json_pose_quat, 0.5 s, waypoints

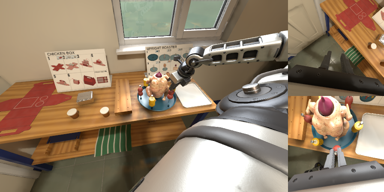R 329 -449 189, 32 -3 -95, -13 -99 -1, 11. L 465 371 284, 50 7 -86, 14 -99 0, 30. Base. Head -40 45. Camera 102 -52 552, 54 -45 -71, -64 -77 0
{"right": {"position": [0.329, -0.449, 0.189], "rotation": [0.007, 0.985, -0.064, 0.162], "gripper": 0.011}, "left": {"position": [0.465, 0.371, 0.284], "rotation": [0.018, -0.963, -0.068, -0.260], "gripper": 0.030}, "base": [0.000, 0.000, 0.000], "head": [-0.695, 0.785]}

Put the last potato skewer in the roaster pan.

{"right": {"position": [0.333, -0.466, 0.162], "rotation": [0.009, 0.985, -0.063, 0.162], "gripper": 0.000}, "left": {"position": [0.466, 0.371, 0.284], "rotation": [0.015, -0.964, -0.065, -0.257]}, "base": [0.000, 0.000, -0.001]}
